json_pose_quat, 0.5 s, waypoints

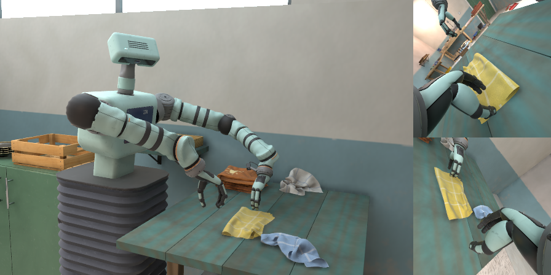R 499 -219 934, 0 0 -100, 83 55 0, 31, tips 13 18 105, 18 61 105, 3 61 106. L 552 116 834, 0 -2 -100, -4 100 -2, 40, tips 13 -13 105, 18 -66 105, 3 -66 105. Base. Camera 919 -1264 1324, -38 91 -16, 92 39 3
{"right": {"position": [0.499, -0.219, 0.934], "rotation": [0.000, -0.473, -0.881, -0.002], "gripper": 0.031, "thumb": [0.013, 0.018, 0.105], "index": [0.018, 0.061, 0.105], "middle": [0.003, 0.061, 0.106]}, "left": {"position": [0.552, 0.116, 0.834], "rotation": [0.001, 0.019, -1.000, 0.011], "gripper": 0.040, "thumb": [0.013, -0.013, 0.105], "index": [0.018, -0.066, 0.105], "middle": [0.003, -0.066, 0.105]}, "base": [0.000, 0.000, 0.000]}

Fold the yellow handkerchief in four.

{"right": {"gripper": 0.030, "thumb": [0.013, 0.017, 0.104]}, "left": {"position": [0.553, 0.117, 0.813], "thumb": [0.012, -0.013, 0.105], "index": [0.018, -0.066, 0.106], "middle": [0.004, -0.066, 0.105]}}
